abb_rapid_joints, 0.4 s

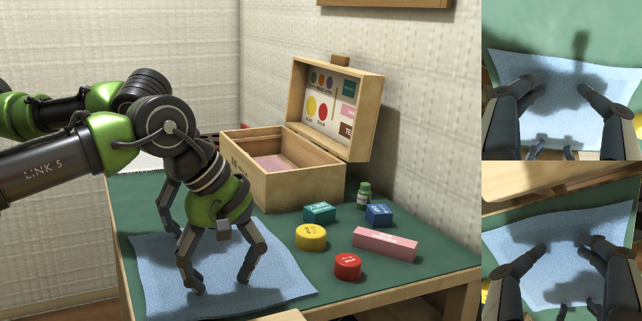R joints -8 -13 115 -12 -64 -162, 447 -191 32, 0 0 -100, -99 15 0, 45, tips 0 -32 145, 12 31 146, -12 31 146. L joints -39 1 101 -25 -71 -139, 450 -24 31, 0 0 -100, 100 0 0, 45, tips 0 32 145, 12 -30 147, -12 -31 146. Torso joints 634. Base. Camera 291 -697 397, 32 88 -34, 94 -35 0
T_ROB_R: MoveAbsJ [-8.0,-12.6,114.6,-11.9,-63.6,-162.0], vmax, fine, tool0;
T_ROB_R: g_MoveTo 45.5;
T_ROB_R: Set_thumb [0.0,-31.6,145.4];
T_ROB_R: Set_index [11.5,30.9,146.3];
T_ROB_R: Set_middle [-11.5,31.0,146.4];
T_ROB_L: MoveAbsJ [-39.2,0.9,101.0,-25.3,-70.8,-139.4], vmax, fine, tool0;
T_ROB_L: g_MoveTo 44.8;
T_ROB_L: Set_thumb [0.0,31.6,145.5];
T_ROB_L: Set_index [11.5,-30.1,146.8];
T_ROB_L: Set_middle [-11.5,-30.6,146.4];
Set_torso [633.8];
Set_base [0.0,0.0,0.0];

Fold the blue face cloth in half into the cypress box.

T_ROB_R: MoveAbsJ [-8.1,-13.0,112.4,-12.3,-61.1,-161.3], vmax, fine, tool0;
T_ROB_R: g_MoveTo 45.4;
T_ROB_R: Set_thumb [0.0,-31.2,145.3];
T_ROB_R: Set_index [11.5,31.0,146.2];
T_ROB_R: Set_middle [-11.5,31.3,146.3];
T_ROB_L: MoveAbsJ [-39.4,0.5,99.0,-25.7,-68.6,-138.1], vmax, fine, tool0;
T_ROB_L: g_MoveTo 44.5;
T_ROB_L: Set_thumb [0.0,31.2,145.4];
T_ROB_L: Set_index [11.5,-29.7,146.7];
T_ROB_L: Set_middle [-11.5,-29.9,146.3];
Set_base [0.0,-0.2,0.0];
